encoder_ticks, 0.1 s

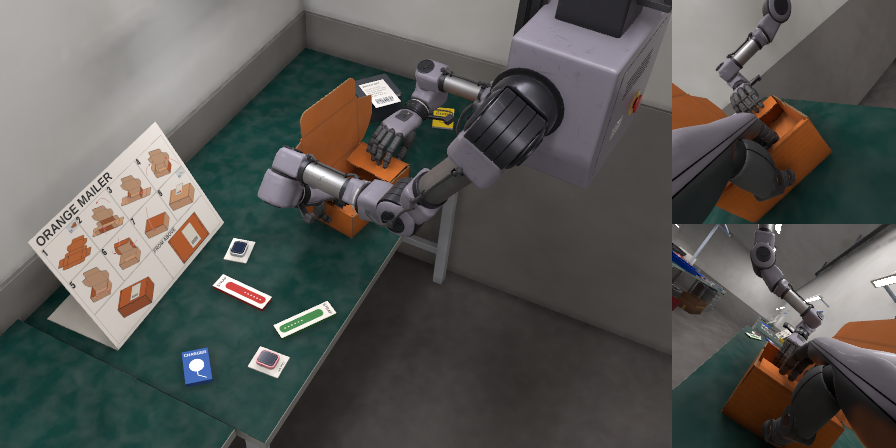R joints 15 13 70 83 -89 -94, 452 -155 840, 4 55 -83, 6 83 55, 63, tips 15 8 124, 24 85 125, 5 86 125, -14 86 122, -36 85 109. L joints 26 -6 60 43 -94 -99, 480 73 815, -4 -20 -98, 21 96 -21, 4, tips 16 -40 123, 22 -59 124, 5 -57 124, -12 -56 122, -30 -55 109. Torso joints 551. Base. Camera -282 1145 2112, 40 -58 -71, -82 -57 0
2214,2196,2850,2996,1039,977,63,15,8,124,24,85,125,5,86,125,-14,86,122,-36,85,109,2344,1979,2735,2537,974,921,4,16,-40,123,22,-59,124,5,-57,124,-12,-56,122,-30,-55,109,551,0,0,2048

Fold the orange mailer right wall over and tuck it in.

2199,2171,2905,2890,1045,1021,61,15,9,124,24,85,125,5,82,125,-14,85,122,-36,86,109,2342,1981,2727,2537,980,918,0,18,-62,113,21,-43,118,5,-49,121,-12,-53,121,-28,-53,108,551,0,0,2048
